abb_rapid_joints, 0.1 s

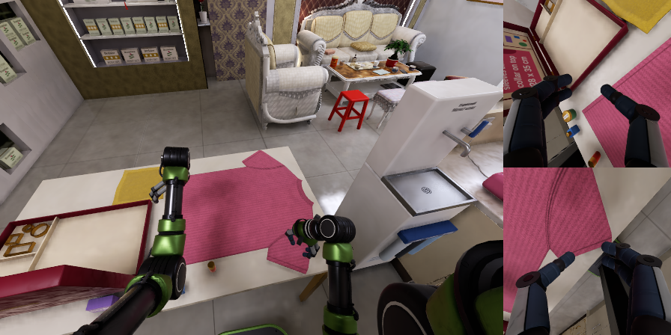R joints 14 -15 133 33 -93 132, 384 -233 116, 0 0 -100, -72 -69 0, 39, tips 0 -27 144, 12 29 145, -12 29 145. L joints -7 30 89 -12 -104 125, 625 271 205, -14 67 -73, 59 -54 -61, 41, tips 0 29 144, 12 -30 146, -12 -30 146. Torso joints 644. Base. Head -9 46. Camera 114 -12 851, 69 -10 -72, -15 -99 0
T_ROB_R: MoveAbsJ [13.8,-15.2,133.0,33.0,-93.0,132.0], vmax, fine, tool0;
T_ROB_R: g_MoveTo 38.5;
T_ROB_R: Set_thumb [0.0,-26.8,144.0];
T_ROB_R: Set_index [11.5,28.8,145.4];
T_ROB_R: Set_middle [-11.5,28.8,145.4];
T_ROB_L: MoveAbsJ [-6.6,29.5,89.5,-12.0,-103.9,124.8], vmax, fine, tool0;
T_ROB_L: g_MoveTo 41.4;
T_ROB_L: Set_thumb [0.0,28.7,144.0];
T_ROB_L: Set_index [11.5,-29.8,145.5];
T_ROB_L: Set_middle [-11.5,-29.8,145.5];
Set_torso [643.8];
Set_base [0.0,0.0,0.0];
Set_head [-8.5,45.8];

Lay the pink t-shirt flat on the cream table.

T_ROB_R: MoveAbsJ [13.8,-16.8,132.9,31.0,-89.3,134.3], vmax, fine, tool0;
T_ROB_R: g_MoveTo 49.6;
T_ROB_R: Set_thumb [0.0,-34.0,145.7];
T_ROB_R: Set_index [11.5,32.6,146.6];
T_ROB_R: Set_middle [-11.5,32.5,146.6];
T_ROB_L: MoveAbsJ [-5.9,24.7,95.3,-7.8,-101.9,132.8], vmax, fine, tool0;
T_ROB_L: g_MoveTo 49.5;
T_ROB_L: Set_thumb [0.0,33.9,145.2];
T_ROB_L: Set_index [11.5,-32.8,146.6];
T_ROB_L: Set_middle [-11.5,-32.8,146.6];
Set_base [0.1,0.0,0.0];
Set_head [-8.3,45.8];
